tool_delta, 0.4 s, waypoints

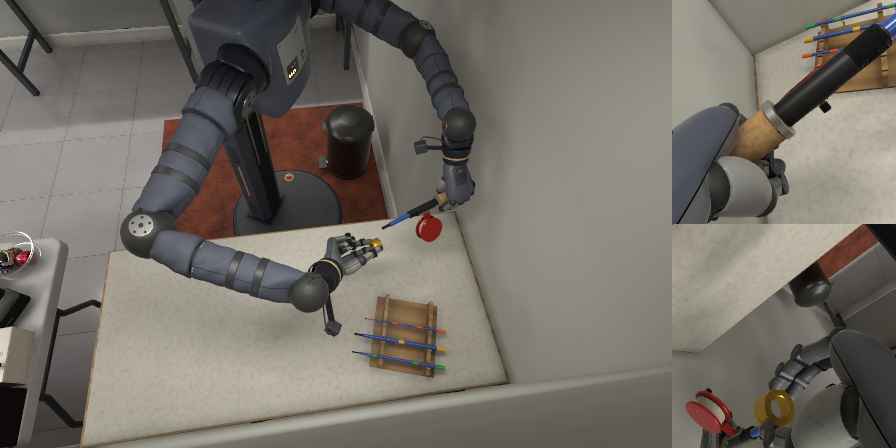R 93 772 323, 87 12 48, -39 76 52, 25, tips 16 25 124, 24 65 125, 6 65 125, -10 43 56, -22 42 51. L 280 837 472, -16 99 2, -36 -8 93, 0, tips 14 -60 112, 21 -41 67, 4 -39 65, -10 -35 63, -20 -30 57. Base. Camera 1032, 1 90 44, 100 -2 0

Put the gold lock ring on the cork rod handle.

R477514492483494488485t500511498i499495499m501494498r500500500l501500500 L500498499500500500500t502486491i500497497m499497493r499497496l502500497 B500500501
